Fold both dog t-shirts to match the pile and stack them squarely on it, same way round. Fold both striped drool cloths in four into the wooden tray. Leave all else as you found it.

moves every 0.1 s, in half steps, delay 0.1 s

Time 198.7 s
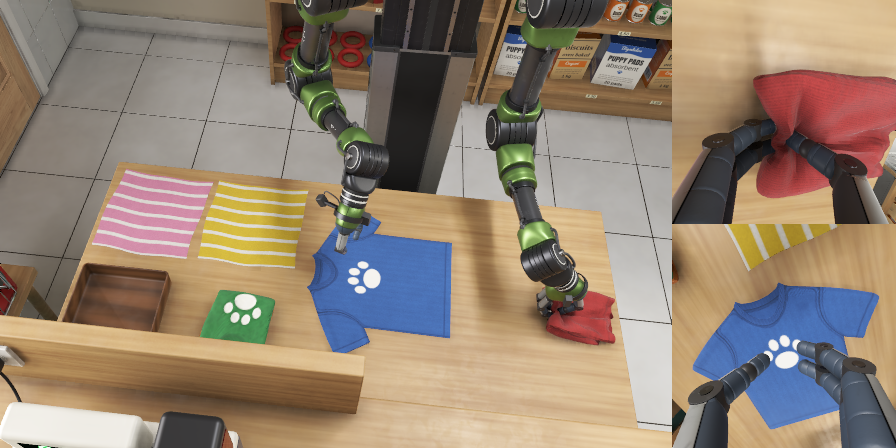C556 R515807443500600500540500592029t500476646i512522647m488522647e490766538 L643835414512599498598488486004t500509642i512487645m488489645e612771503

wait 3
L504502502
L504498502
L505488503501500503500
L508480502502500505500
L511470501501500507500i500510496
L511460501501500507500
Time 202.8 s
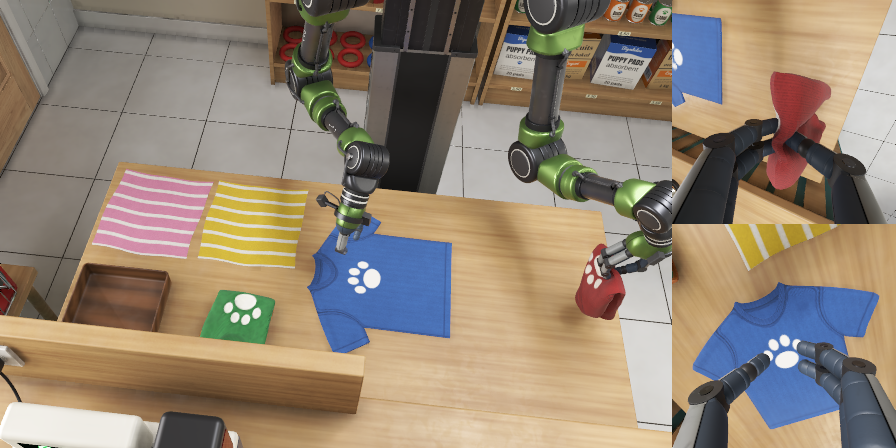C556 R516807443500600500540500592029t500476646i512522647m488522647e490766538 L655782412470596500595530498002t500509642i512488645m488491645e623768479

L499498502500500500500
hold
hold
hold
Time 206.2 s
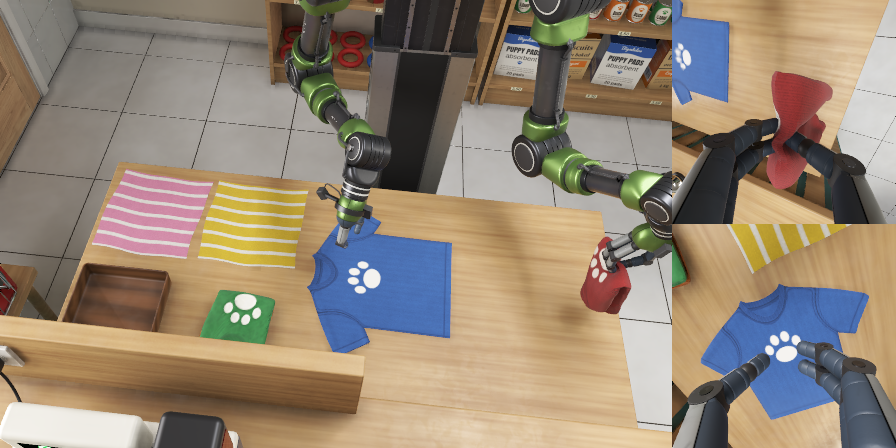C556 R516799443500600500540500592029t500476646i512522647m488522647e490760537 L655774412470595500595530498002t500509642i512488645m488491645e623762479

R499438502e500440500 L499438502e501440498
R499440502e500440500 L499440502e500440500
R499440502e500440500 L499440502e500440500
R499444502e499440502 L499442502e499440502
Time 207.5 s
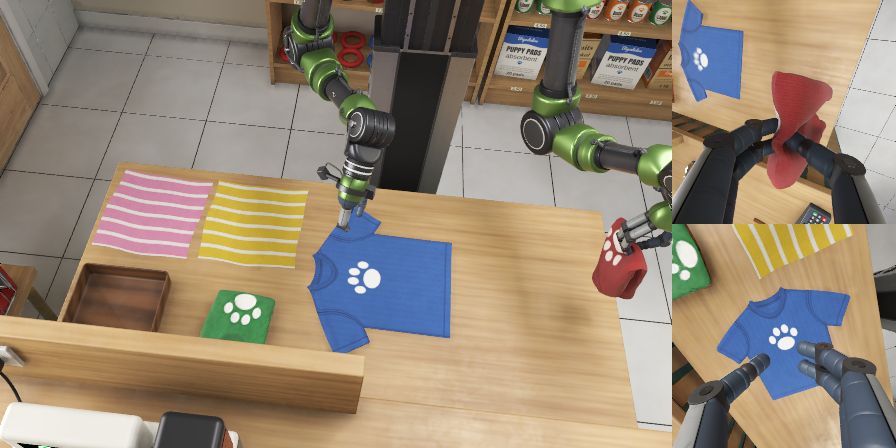C556 R516782443500600500540500592029t500476646i512522647m488522647e490741537 L655757412470595500595530498002t500509642i512488645m488491645e623743479

hold
hold
hold
hold
hold
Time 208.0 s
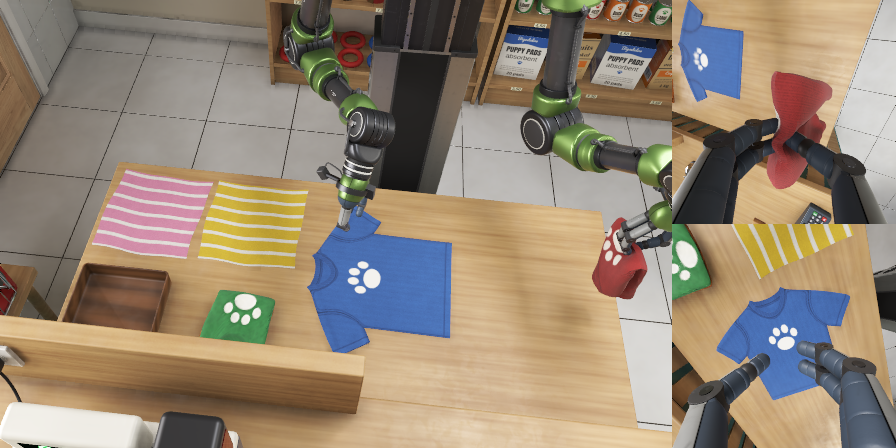C556 R516782443500600500540500592029t500476646i512522647m488522647e490741538 L655757412470595500595530498002t500509642i512488645m488491645e623743479

hold
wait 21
L496504498
L495510493499498502500
L490522485499496502500
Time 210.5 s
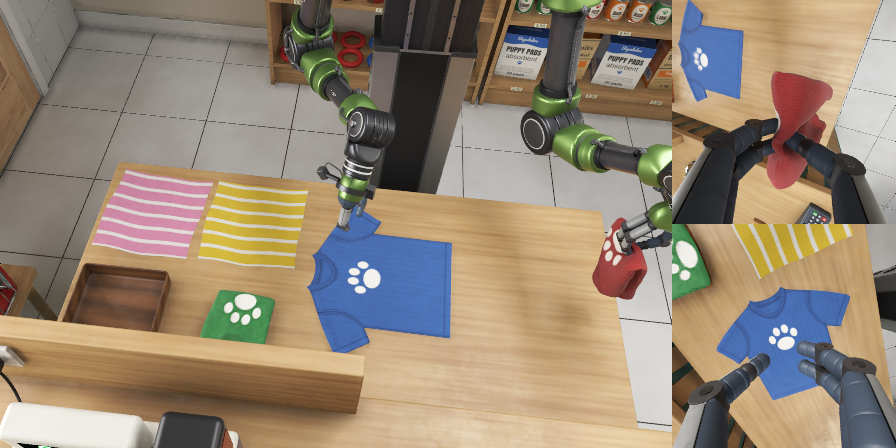C556 R516782443500600500540500592029t500476646i512522647m488522647e490741537 L655757412470595500595530498002t500509642i512488645m488491645e623743479

L484532478501494503500
L479542471500492504500
L474548464500490504500
L471550460499488506500
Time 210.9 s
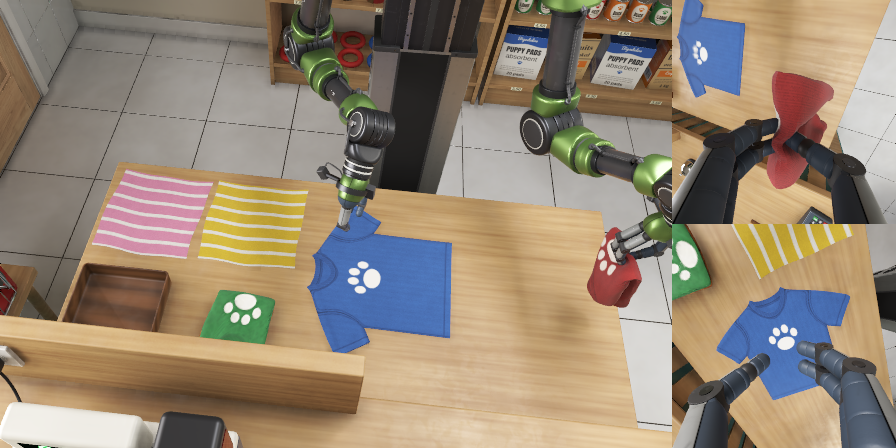C556 R516782443500600500540500592029t500476646i512522647m488522647e490741537 L653762408469595499595531502002t500508642i512488645m488491645e622743479

L468550458499488506500
L467546460499488506500
L466542462499486506500
L464534465499486506500
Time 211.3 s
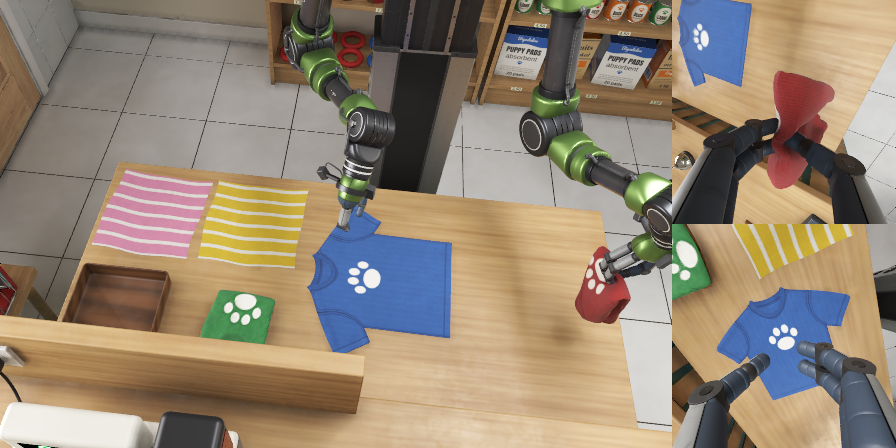C556 R516782443500600500540500592029t500476646i512522647m488522647e490741537 L648770402466594497594534507002t500508642i512488645m488491645e622743477

L460528468499484506500
L455524470498482508500
L450522471497480510500
L444522473497478510500
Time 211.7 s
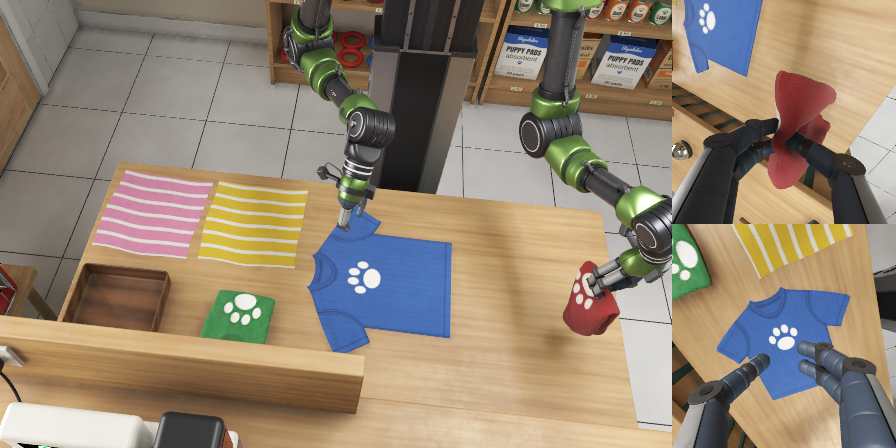C556 R516782443500600500540500592029t500476646i512522647m488522647e490741538 L642775396463593494591538515002t500508642i512488645m488491645e621743475

L440522473497474510500
L434522474496472512500
L430520474496472512500
L425520474496470512500
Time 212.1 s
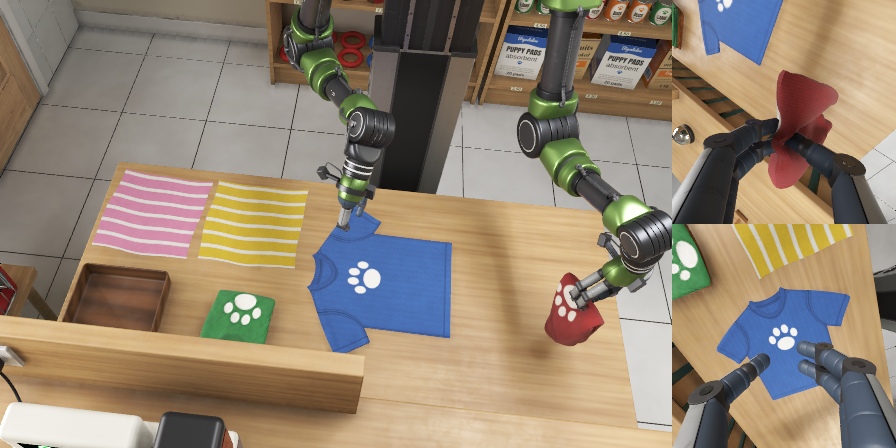C556 R516782443500600500540500592029t500476646i512522647m488522647e490741538 L633779391459590487586543526002t500508642i512488645m488491645e619743475

L423518475496470512500
L420516476494468511500
L419514478494468511500
L418514479494468511500
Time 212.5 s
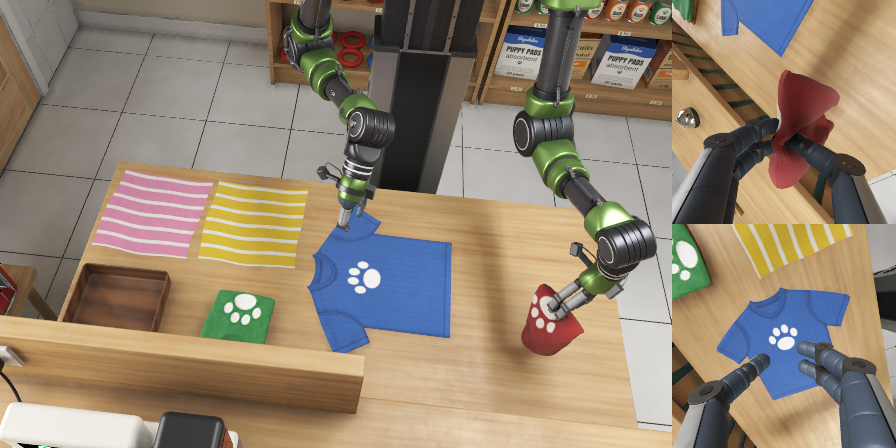C556 R516782443500600500540500592029t500476646i512522647m488522647e490741538 L621782387457588478579548539002t500508642i512488645m488491645e617743475

L417512481494468511500
L419510482495468509500
L418508484494470508500
L422506486495470506500
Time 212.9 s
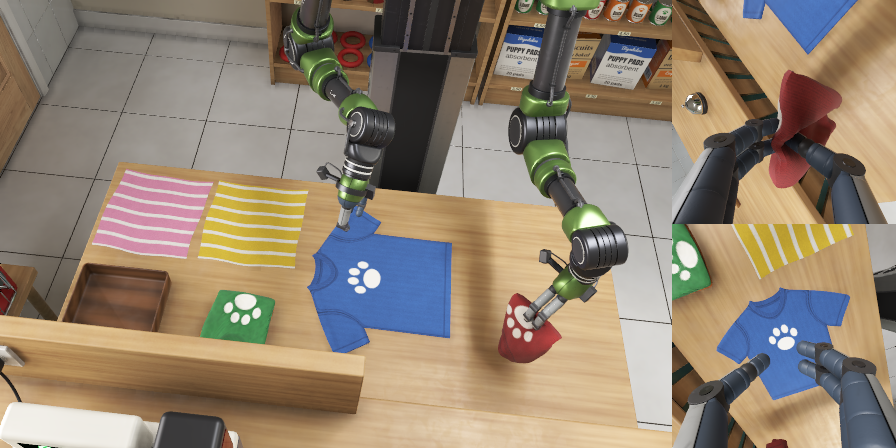C556 R516782443500600500540500592029t500476646i512522647m488522647e490741538 L608784383457585469568553550002t500508642i512489645m488491645e614743477

L421502488495472504500
L421500490498472504500
L419498491498474504500
L416496492498474504500
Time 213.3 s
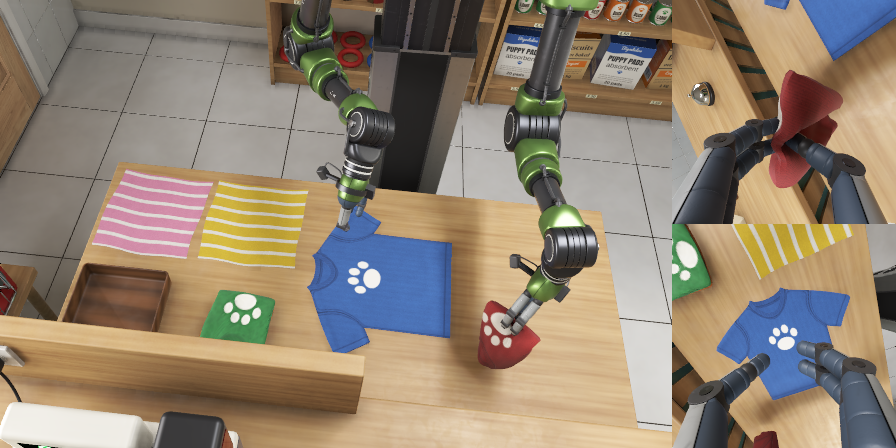C556 R516782443500600500540500592029t500476646i512522647m488522647e490741538 L596784381461583461559555559002t500508642i512489645m488491644e612744477

L412494492496472503500
L406492494497472501500t500491496
L402492493499470502500
L399492494499470502500
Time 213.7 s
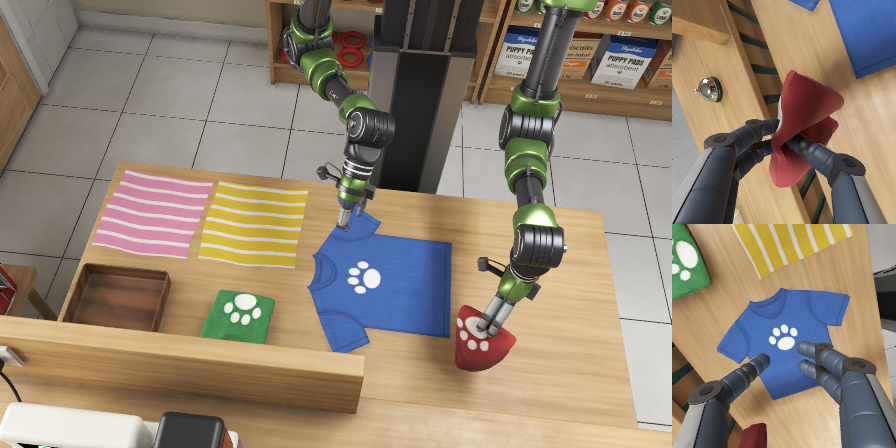C556 R515782443500600500540500592029t500476646i512522647m488522647e490741538 L583784379467582454549557566002t500508642i512489645m488491644e608743477

L399490494499470502500
L398490496497470501500
L400488497497472501500
L402488498499472502500
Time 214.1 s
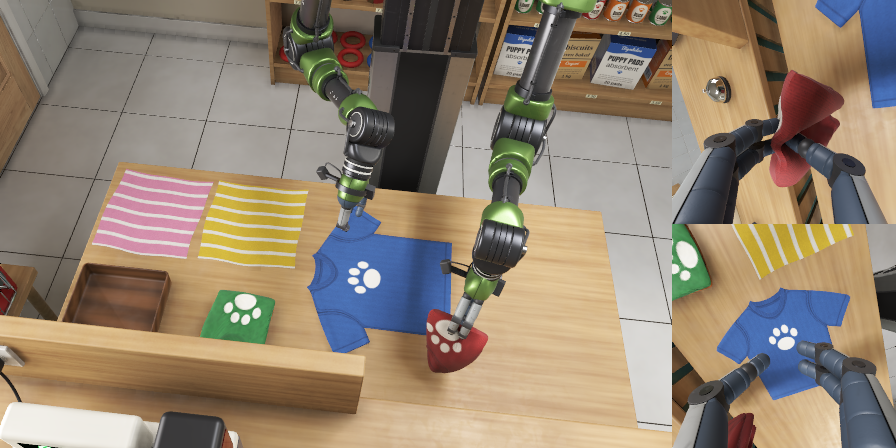C556 R515782443500600500540500592029t500476646i512522647m488522647e490741538 L567783378474582449538557573001t500508642i512489645m488491644e603742474

L404488497499474502500
L411490498499474502500
L415490498499476502500
L424490498499478502500
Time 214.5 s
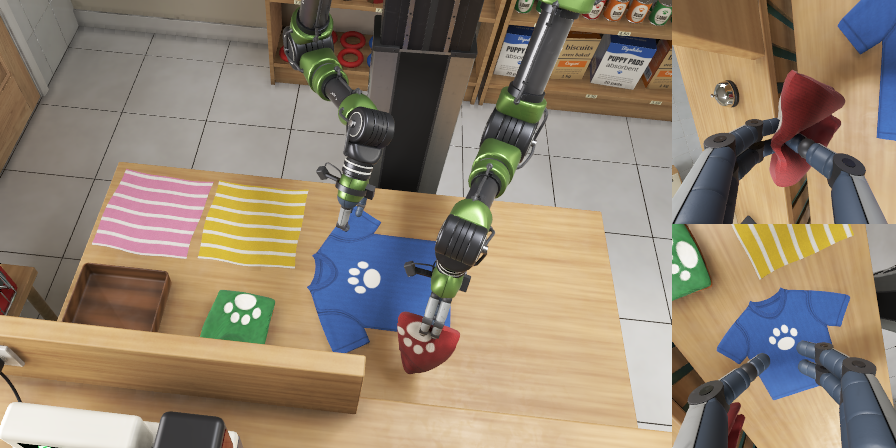C556 R515782443500600500540500592029t500476646i512522647m488522647e490741538 L553781377482582445527558577001t500508642i512489645m488491644e597740470

L430490499499480502500
L442490499499484502500
L451492499499486502500
L464492499
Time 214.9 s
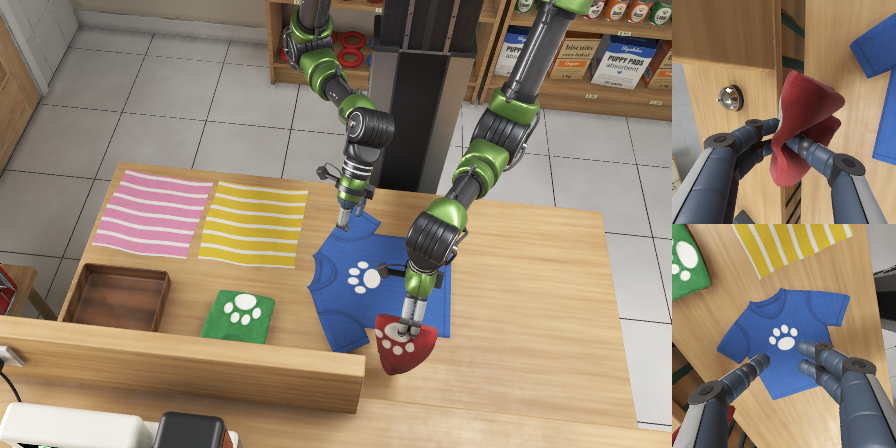C556 R515782443500600500540500592029t500476646i512522647m488522647e490741538 L542780376487581443519558579001t500508642i512489645m488491644e591738467

L474496502499494502500
hold
L495498502500498500500
hold
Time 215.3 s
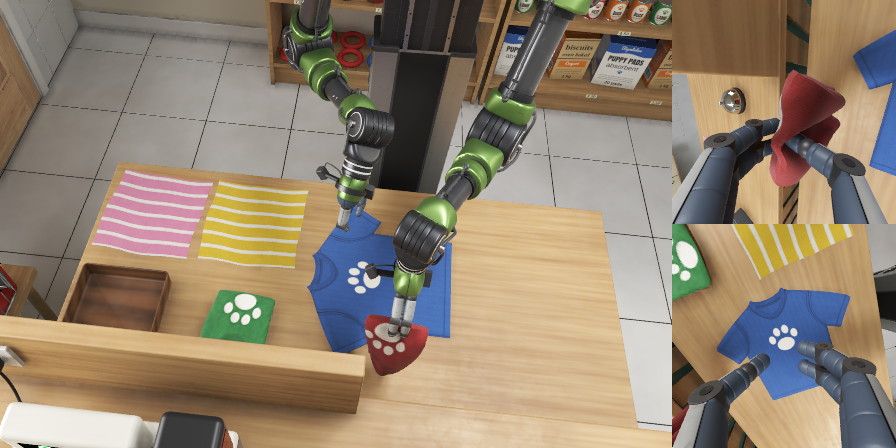C556 R515782443500600500540500592029t500476646i512522647m488522647e490741538 L538780376489581442516559579001t500508642i512489645m488491644e589736466

hold
hold
hold
hold
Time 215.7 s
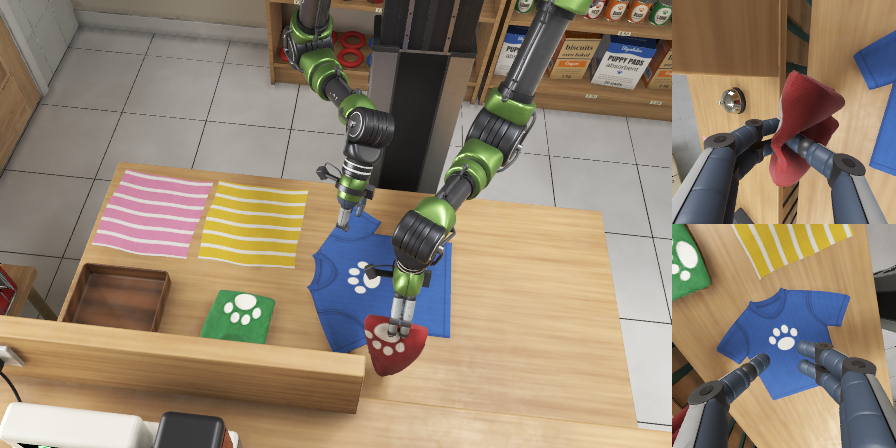C556 R515782443500600500540500592029t500476646i512522647m488522647e490741538 L538779376489581443515558580001t500508642i512489645m488491644e588736465

L503498504
hold
L505498503
L504498502
hold
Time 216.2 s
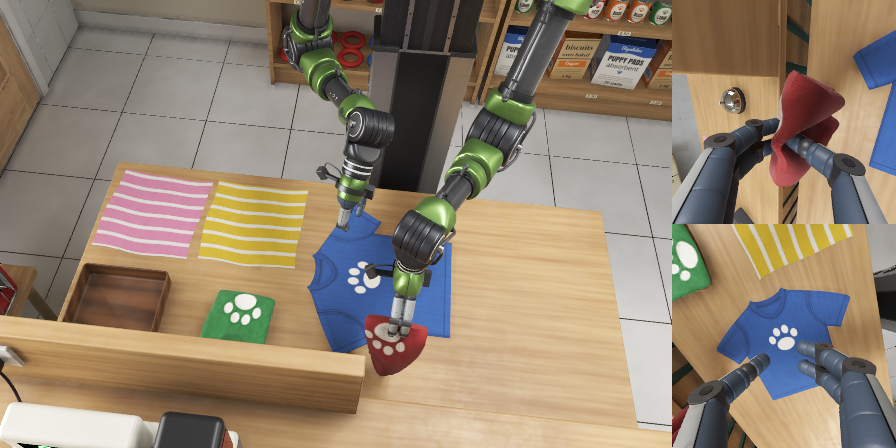C556 R515782443500600500540500592029t500476646i512522647m488522647e490741538 L538779376489581443515558580001t500508642i512489645m488491644e589736465

hold
hold
hold
B500498500
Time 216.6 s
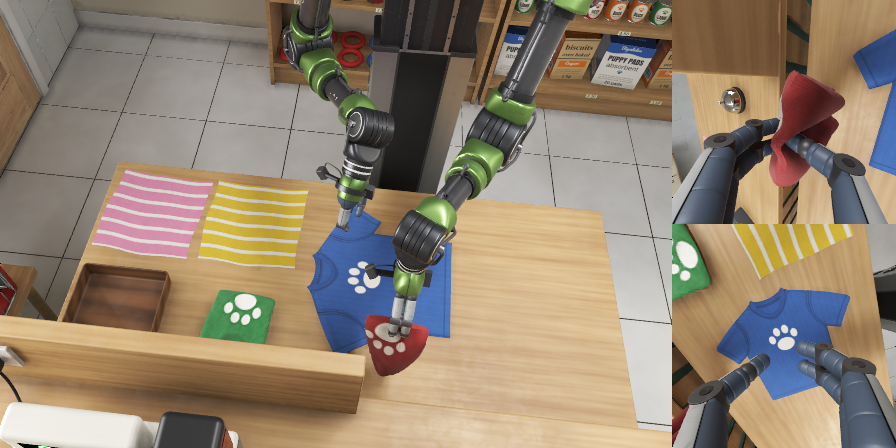C556 R515782443500600500540500592029t500476646i512522647m488522647e490741538 L538779376489581443515558580001t500508642i512489645m488491644e589736465

B498492500
B497483500
B495473500
B493463500
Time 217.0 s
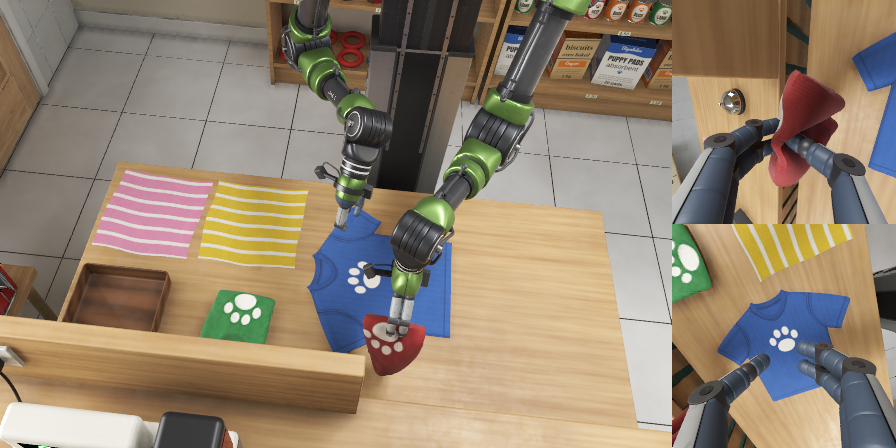C556 R513782443500600500540500592029t500476646i512522647m488522647e487741538 L536779376489581443515558580001t500508642i512489645m488491644e586736466

R491500504 B491454500
B490447500
B490442500
B489438500
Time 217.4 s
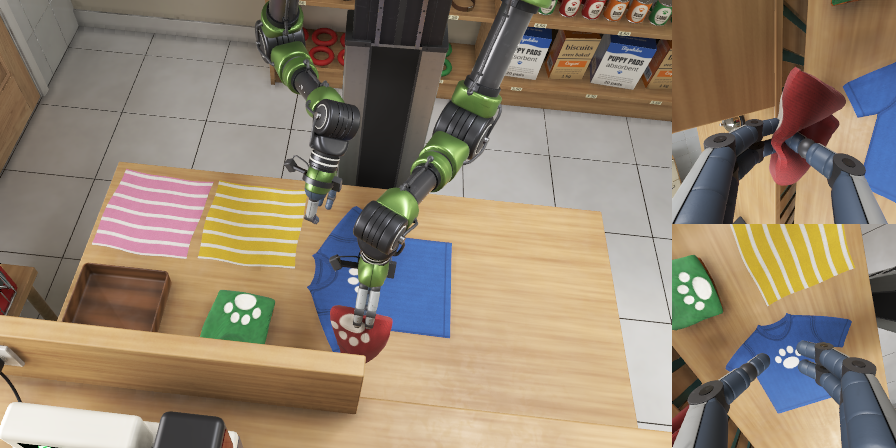C556 R495782448500600500540500592029t500476646i512522647m488522647e470741543 L518779381489581443515559580001t500508642i512489645m488491644e568736471

B488435500
B487434500
B488434500
B488436500
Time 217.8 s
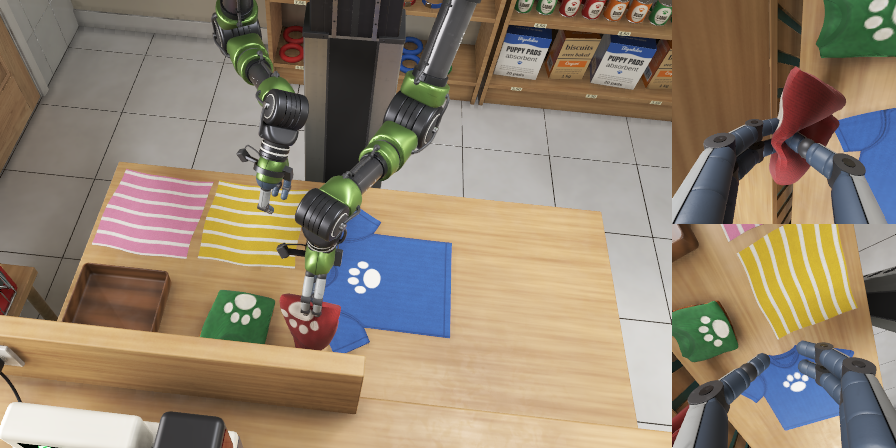C556 R470782454500600500540500592029t500476646i512522647m488522647e444741549 L492779387489581443515558580001t500508642i512489645m488491644e543736477

B489439500
B489444501
B491450501
L506498501 B492458500
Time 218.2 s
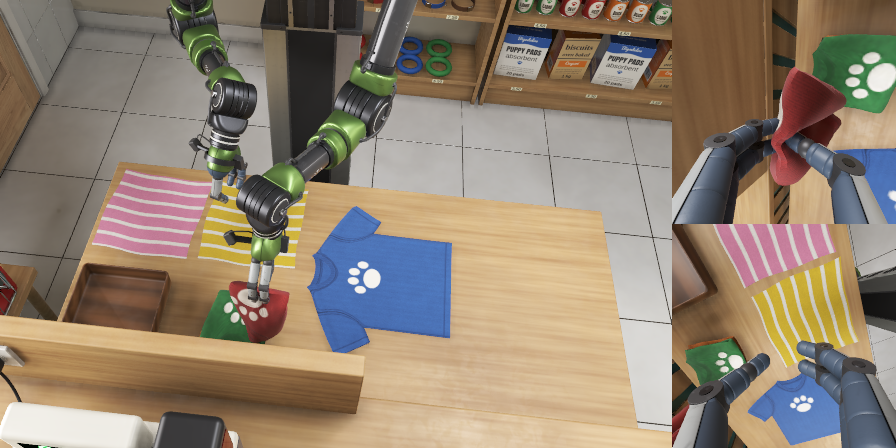C556 R444782461500600500540500592029t500476646i512522647m488522647e419741555 L467779394489581442516559580001t500508642i512489645m488491644e518736483

B494467499
B496476500
B498486500
hold
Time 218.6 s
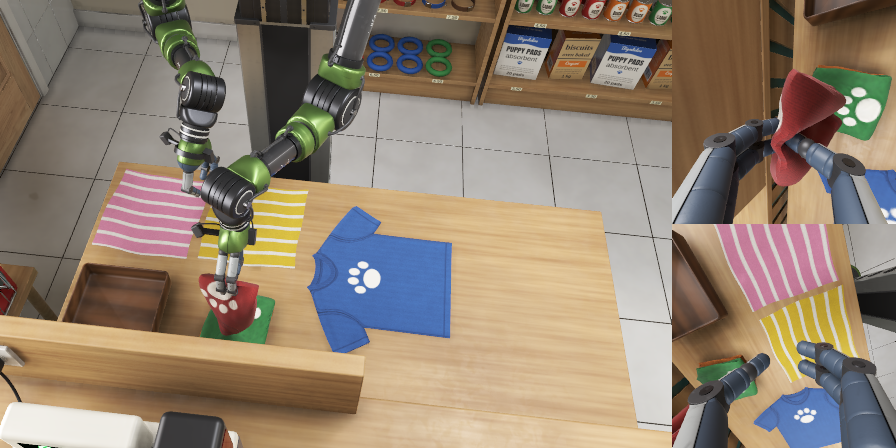C556 R430782465500600500540500592029t500476646i512522647m488522647e405741559 L453779397489581442516559580001t500508642i512489645m488491644e504736487

hold
hold
hold
hold
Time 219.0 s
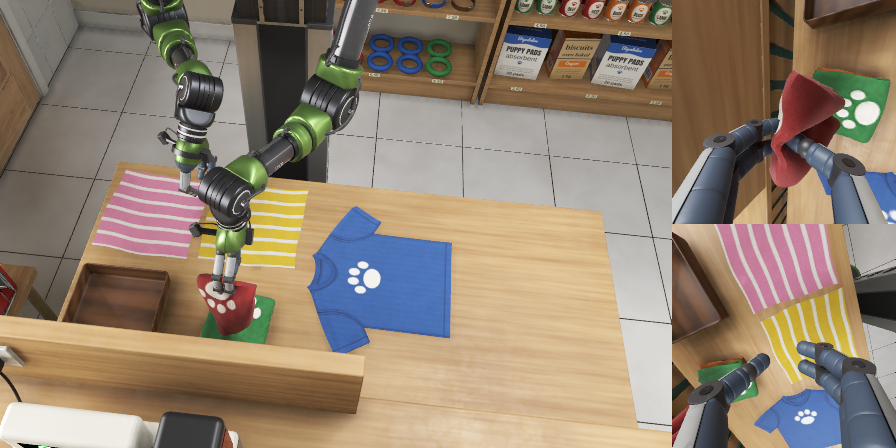C556 R430782464500600500540500592029t500476646i512522647m488522647e403741559 L453779397489581443515558580001t500508642i512489645m488491644e503736487

hold
hold
hold
hold
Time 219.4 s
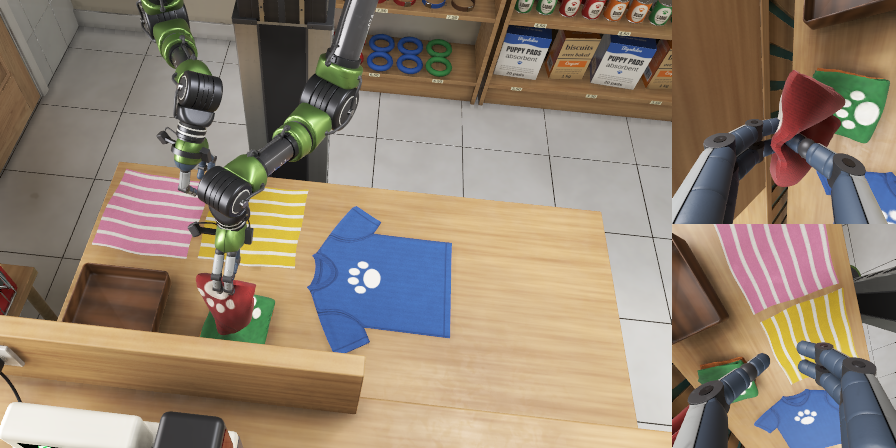C556 R429782465500600500540500592029t500476646i512522647m488522647e403741559 L452779398489581442515559580001t500508642i512489645m488491644e502736487

hold
hold
hold
hold
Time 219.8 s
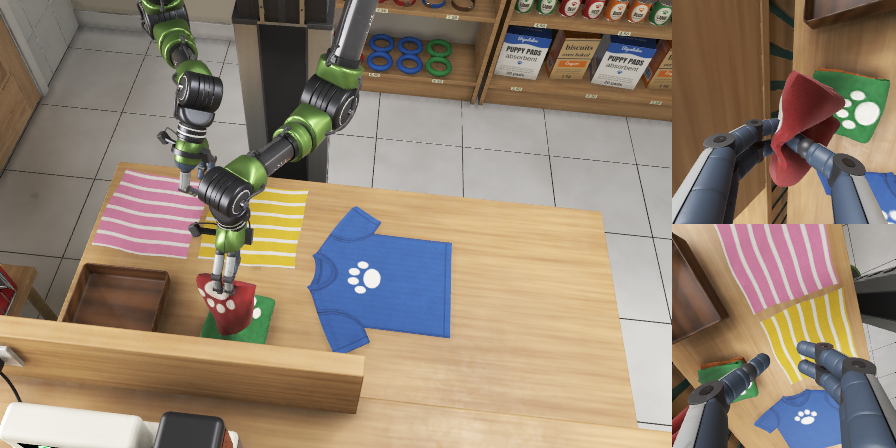C556 R429782465500600500540500592029t500476646i512522647m488522647e403741559 L452779398489581443515558580001t500508642i512489645m488491644e502736487

hold
hold
hold
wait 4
B507500500
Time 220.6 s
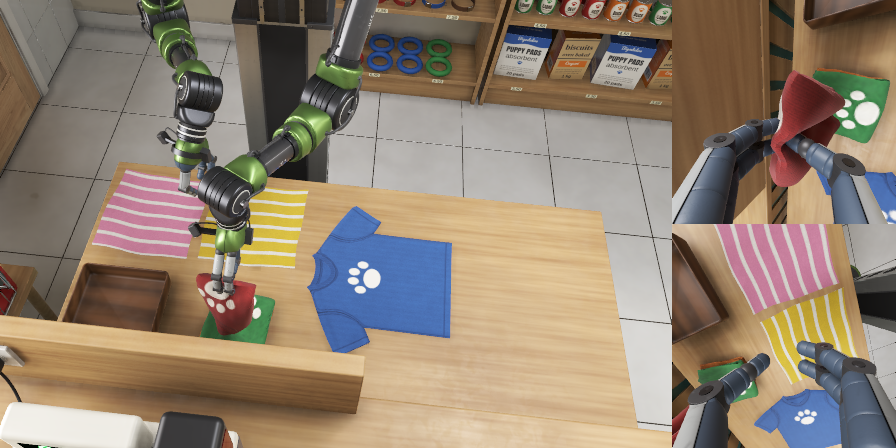C556 R429782465500600500540500592029t500476646i512522647m488522647e403741559 L452779398489581443515558580001t500508642i512489645m488491644e502736487

B520500500
B534500500
B541500500
B540500500
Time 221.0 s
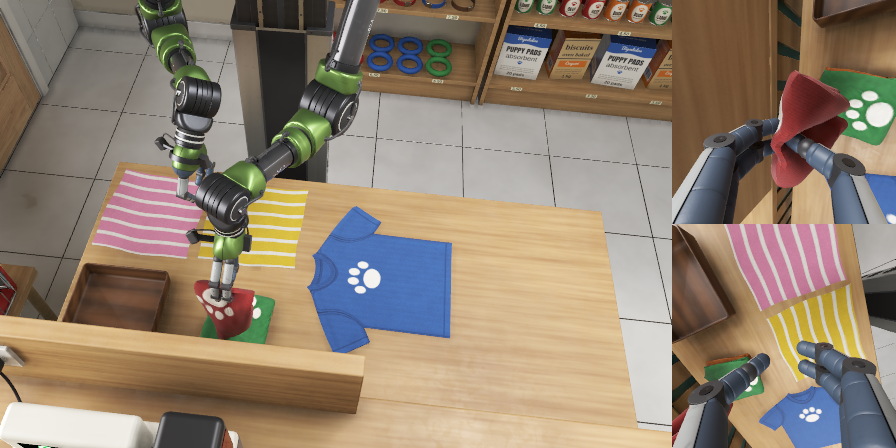C556 R429781457500600500540500592029t500476646i512522647m488522647e403741552 L451778390489581442515559579001t500508642i512489645m488491644e502736480

B532500500
B517500500
hold
hold
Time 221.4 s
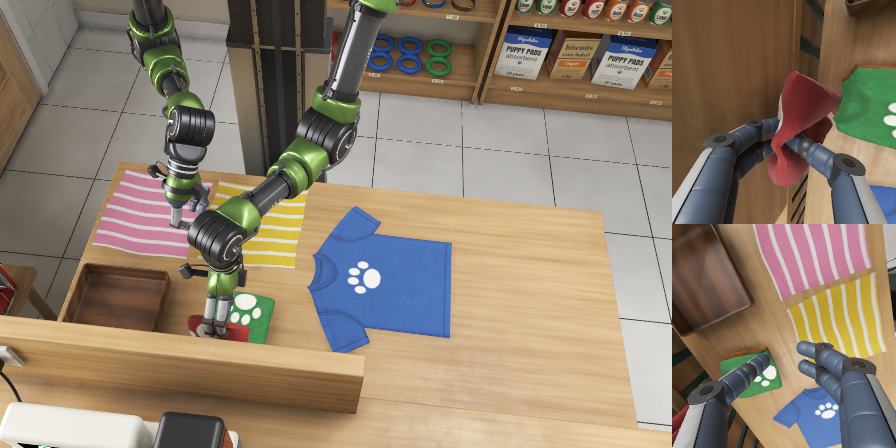C556 R428783442500600501540499592029t500476646i512522647m488522647e402741539 L451781375489582443515558580001t500508642i512489645m488491644e501736467

hold
hold
hold
hold
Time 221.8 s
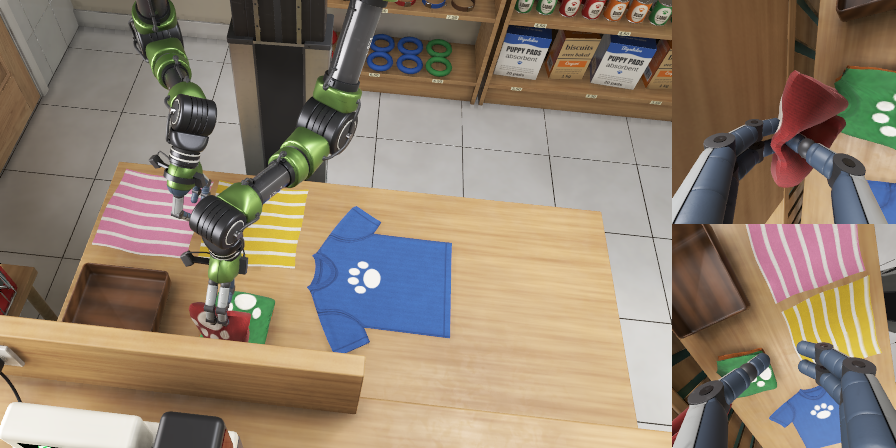C556 R428781447500600500540500592029t500476646i512522647m488522647e402741540 L451779380489581442515559579001t500508642i512489645m488491644e501736468

hold
hold
hold
hold
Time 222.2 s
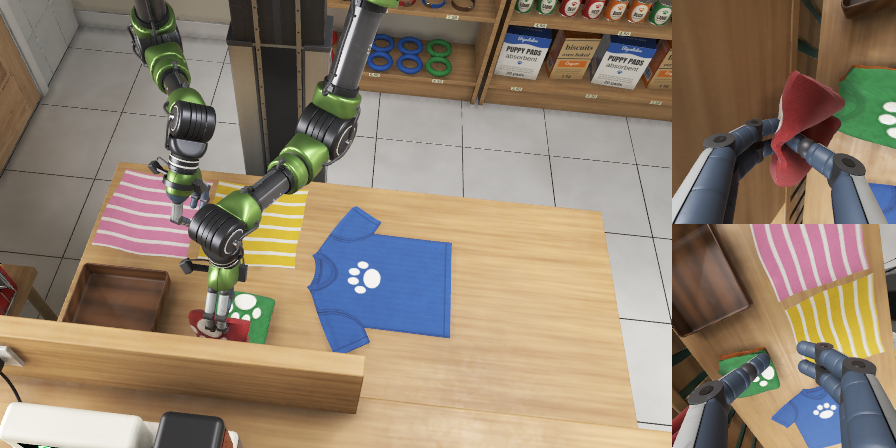C556 R428782445500600501540500592029t500476646i512522647m488522647e402741540 L451779377489581443515558580001t500508642i512489645m488491644e501736467

hold
hold
hold
hold
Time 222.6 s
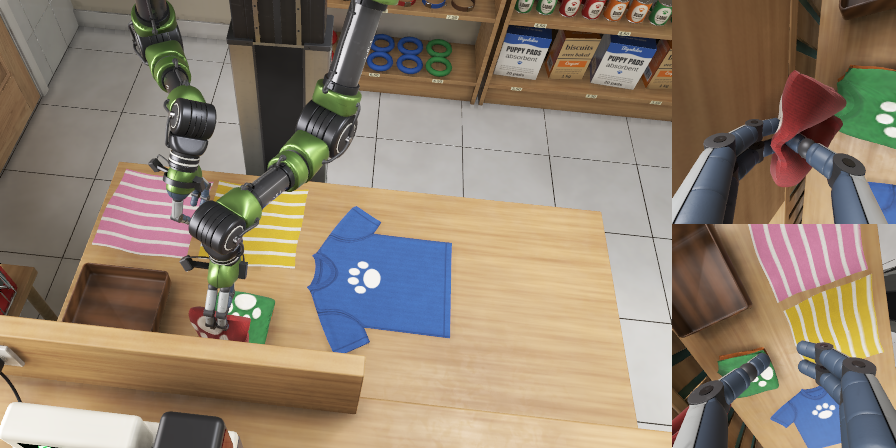C556 R428782445500600500540500592029t500476646i512522647m488522647e402741540 L451779378489581443515558580001t500508642i512489645m488491644e501736468

hold
hold
hold
hold
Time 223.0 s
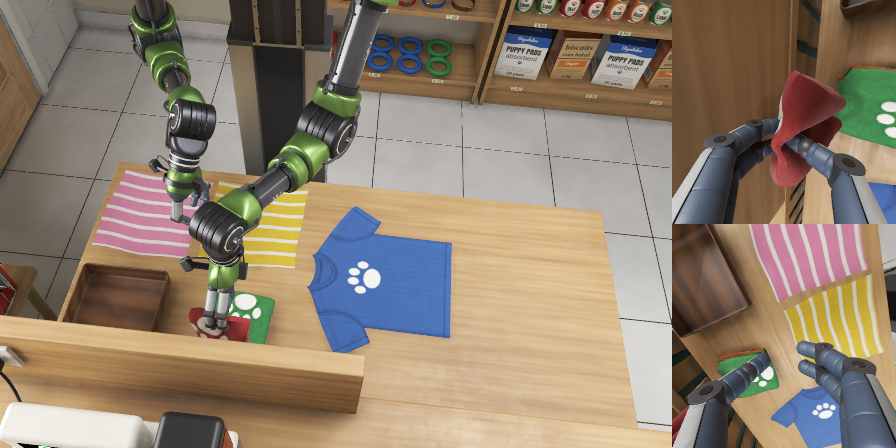C556 R428782445500600500540500592029t500476646i512522647m488522647e402741540 L451779378489581442515559580001t500508642i512489645m488491644e501736468

hold
hold
hold
hold
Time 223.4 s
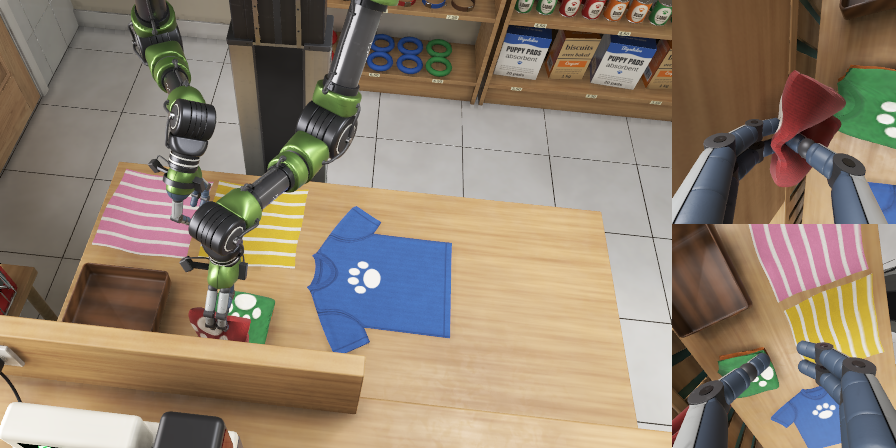C556 R428782445500600500540500592029t500476646i512522647m488522647e402741540 L451779378489581443515558580001t500508642i512489645m488491644e501736468

hold
hold
L500502500502500501500
L497508496504500500500
L493514492507500499500
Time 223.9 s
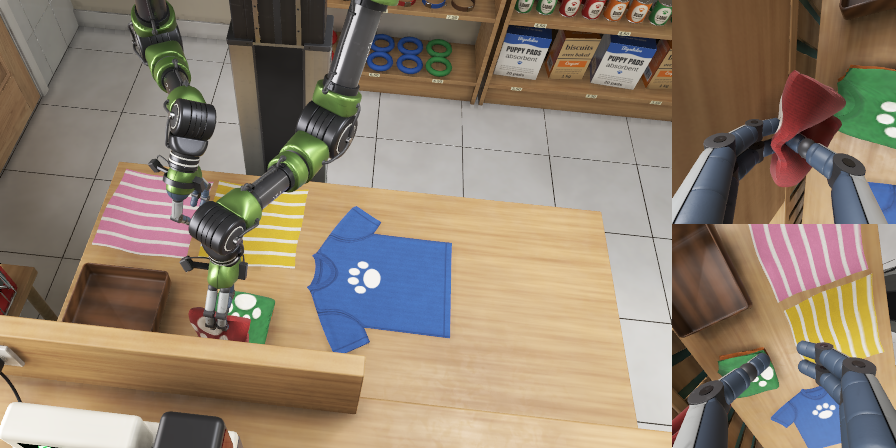C556 R428782445500600500540500592029t500476646i512522647m488522647e402741540 L451779378489581443515558580001t500508642i512489645m488491644e501736467

L489520487510500498500
L486524484513500498500
L486524484517500498500
L488524485518500496500
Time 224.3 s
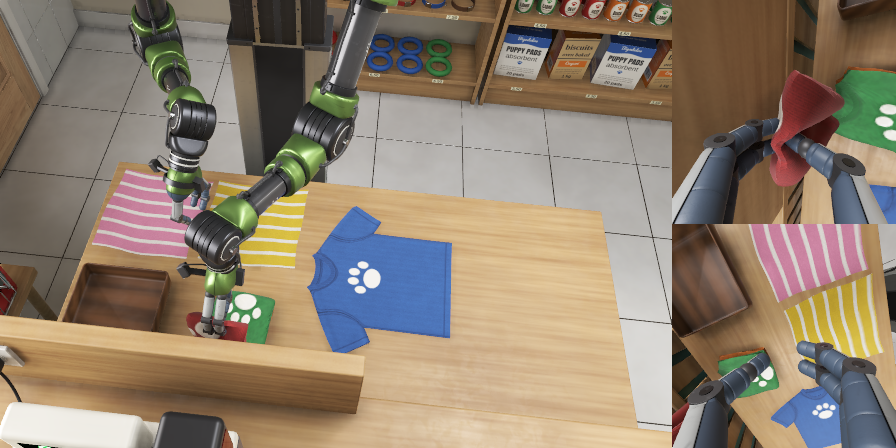C556 R428782445500600500540500592029t500476646i512522647m488522647e402741540 L449782376490584446516555582001t500508642i512489645m488491644e499734464

L490518488520500497500
L495512493520500497500
L498506495520500497500
L501504498522500496500
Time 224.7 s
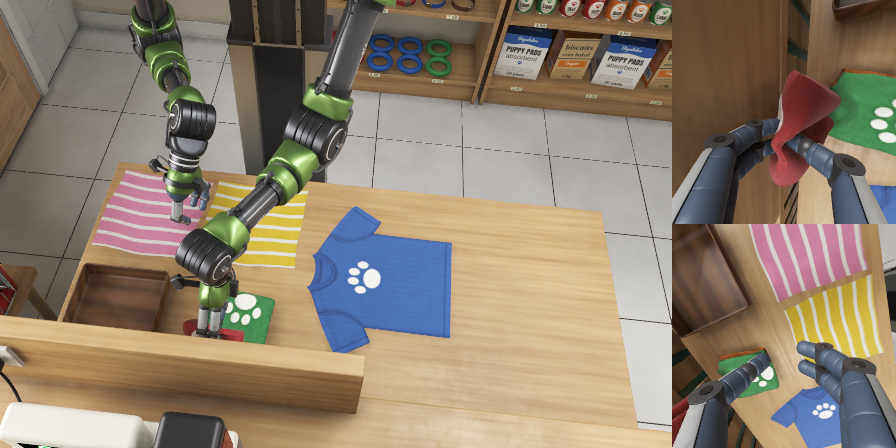C556 R428782445500600500540500592029t500476646i512522647m488522647e402741540 L447786374491589455517546587001t500508642i512489645m488491644e495729457

L501502498522500496500
L501502498525500495500i500510497
L501502498525500495500
L501502498527500496500
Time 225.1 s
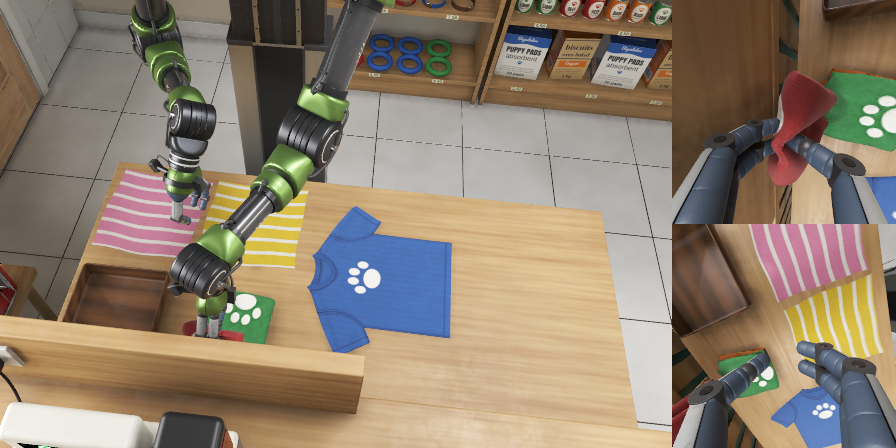C556 R428782445500600500540500592029t500476646i512522647m488522647e402741540 L447787374493594466518535592001t500508643i512489645m488491644e493723450

L501500498525500495500
L501500498522500496500i500510496m500507497
L502498501521500495500
L502498501515500497500
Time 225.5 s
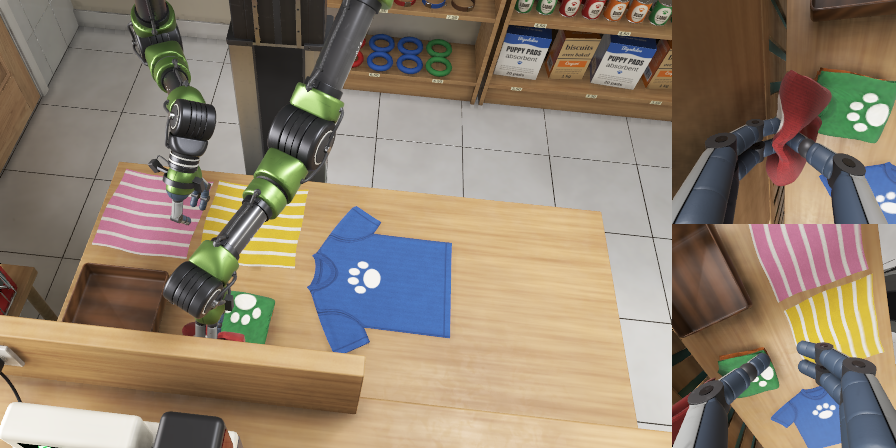C556 R428782445500600500540500592029t500476646i512522647m488522647e402741540 L447788373496598479518522596001t500509643i512489645m488492644e489714442

L502496501513500498500
hold
L503496504
hold
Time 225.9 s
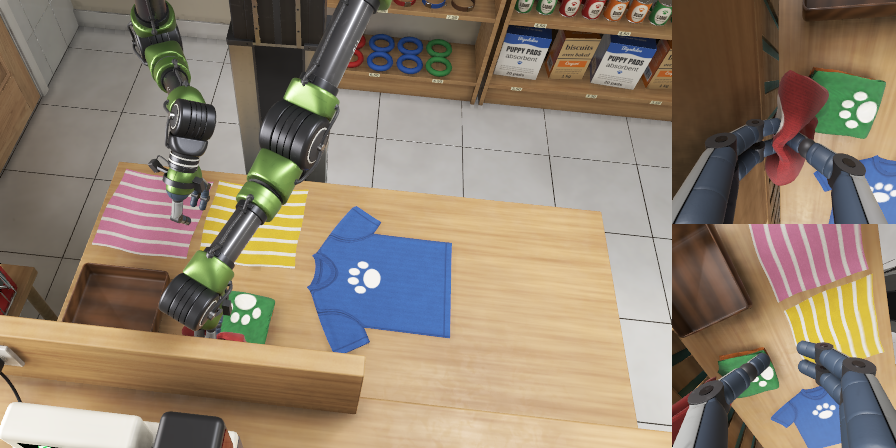C556 R428782445500600500540500592029t500476646i512522647m488522647e402741540 L447788373497599486519514597001t500509643i512489645m488492644e486706436

hold
hold
hold
hold
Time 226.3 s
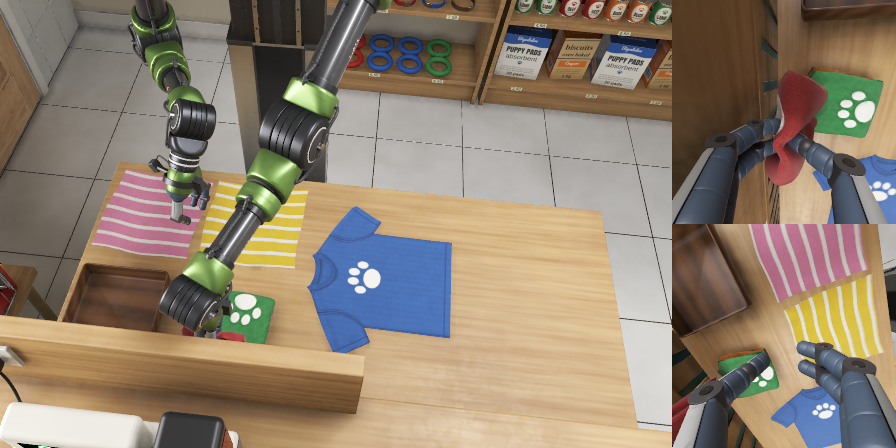C556 R428782445500600500540500592029t500476646i512522647m488522647e402741540 L447788373497599487519513597001t500509643i512489645m488492644e486706436

hold
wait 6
L503502504497500501500
L503504504
L503510508496500500500
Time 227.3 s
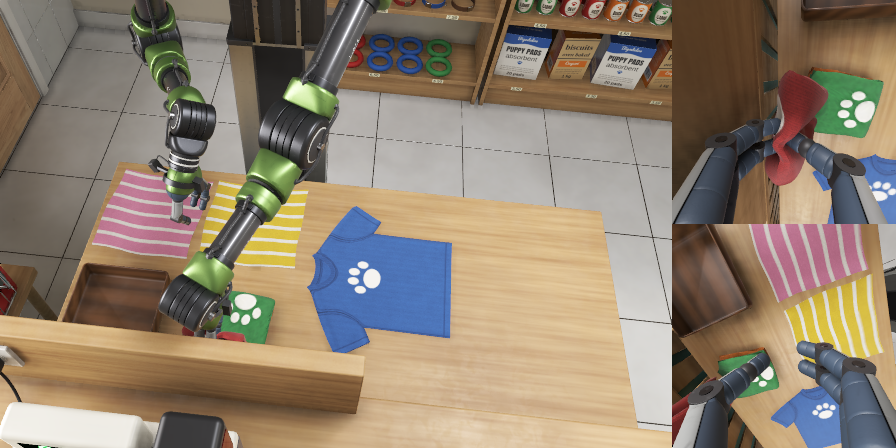C556 R428782445500600500540500592029t500476646i512522647m488522647e402741540 L447788373497599487519514597001t500509643i512489645m488492644e486706436

L503514511495500502500
L504518514493500501500
L506518514492500503500
L505518516490500502500
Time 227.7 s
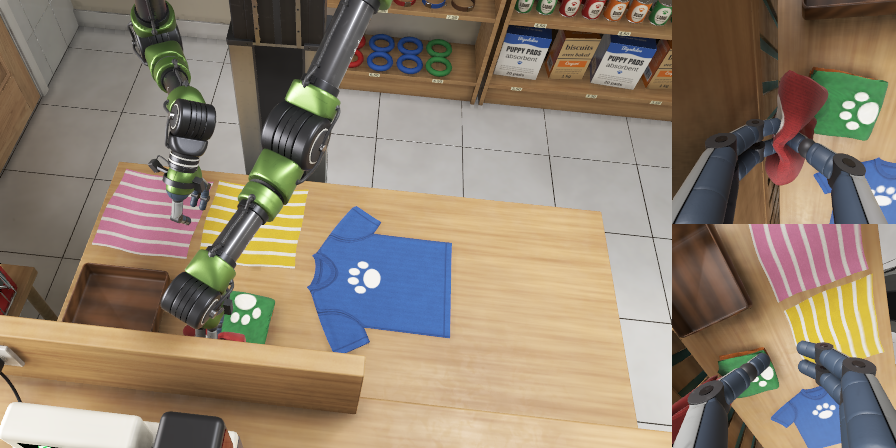C556 R428782445500600500540500592029t500476646i512522647m488522647e402741540 L447790374497599484519516597001t500509643i512489645m488492644e487710439

L506516519490500502500
L506514523489500503500
L507512526487500502500
L507512531487500502500
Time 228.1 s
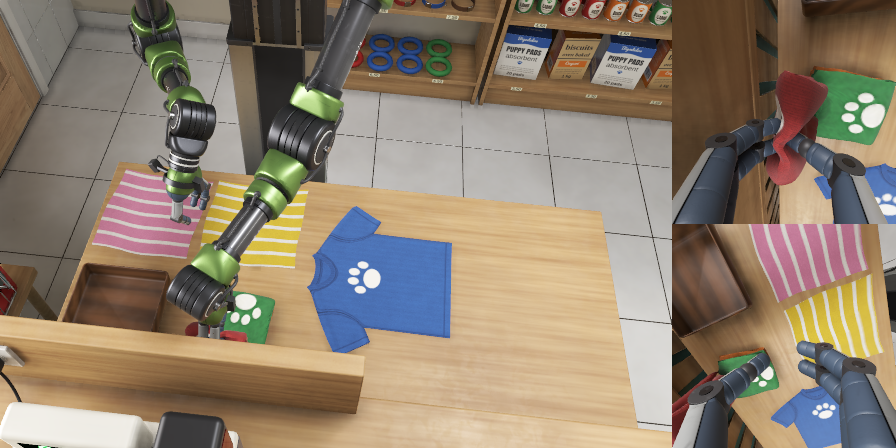C556 R428782445500600500540500592029t500476646i512522647m488522647e402741540 L448793376496598479519521596001t500509643i512489645m488492644e490717444

L507512533485500503500
L509512534485500503500
L509514534485500503500
L509514534485500503500
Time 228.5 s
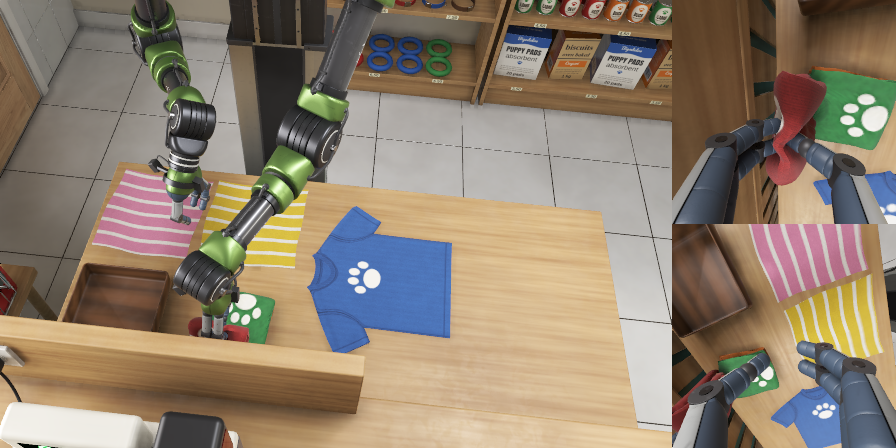C556 R428782445500600500540500592029t500476646i512522647m488522647e402741540 L448795381494596472518528594001t500509643i512489645m488492644e493725453

L509516534485500503500
L508518536482500504500
L508520536480500503500
L509524539479500505500
